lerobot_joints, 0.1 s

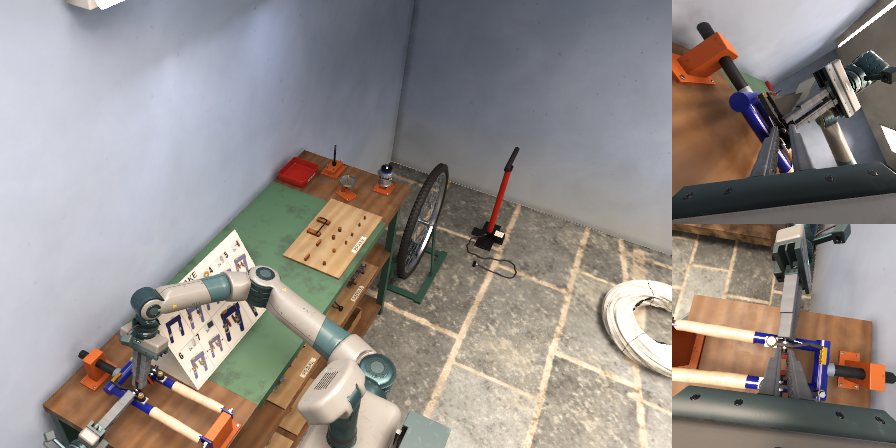R joints 95 17 -76 80 -79 88 -25, 663 27 126, 0 34 -94, 100 0 0, 11. L joints 62 43 -62 86 -25 53 -15, 665 74 110, 1 -100 1, -37 1 93, 19. Torso joints 577. Base. Camera -182 647 1568, 31 -69 -66, -89 -46 6
{"right_j1.pos": 95.0, "right_j2.pos": 17.4, "right_j3.pos": -75.6, "right_j4.pos": 80.3, "right_j5.pos": -79.4, "right_j6.pos": 88.2, "right_j7.pos": -25.4, "right_grip.pos": 8, "left_j1.pos": 61.8, "left_j2.pos": 42.7, "left_j3.pos": -62.0, "left_j4.pos": 85.9, "left_j5.pos": -24.8, "left_j6.pos": 52.8, "left_j7.pos": -15.0, "left_grip.pos": 15, "t1.pos": 577.1, "forward.pos": 0.0, "left.pos": 0.0, "turn_left.pos": 0.0}

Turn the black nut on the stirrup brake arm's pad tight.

{"right_j1.pos": 95.1, "right_j2.pos": 17.4, "right_j3.pos": -75.7, "right_j4.pos": 80.2, "right_j5.pos": -79.4, "right_j6.pos": 88.4, "right_j7.pos": -25.4, "right_grip.pos": 0, "left_j1.pos": 66.8, "left_j2.pos": 44.5, "left_j3.pos": -71.0, "left_j4.pos": 85.9, "left_j5.pos": -17.1, "left_j6.pos": 51.3, "left_j7.pos": 14.2, "left_grip.pos": 15, "t1.pos": 576.7, "forward.pos": 0.0, "left.pos": 0.1, "turn_left.pos": 0.0}
